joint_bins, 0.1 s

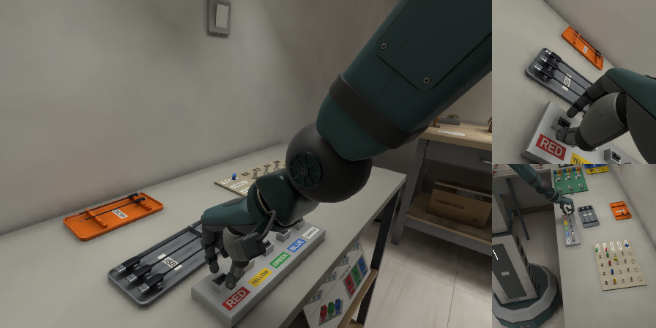R joints 96 12 135 -7 2, 24 -458 46, 1 -6 -100, -13 -99 5, 10, tips 15 29 125, 16 64 126, 7 43 74. Torso joints 517. Base. Camera 258 -242 328, -74 -58 -35, -63 78 5

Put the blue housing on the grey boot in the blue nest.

128 124 127 132 128 27 128 128 128 128 128 128 128 128 128 128 128 128 128
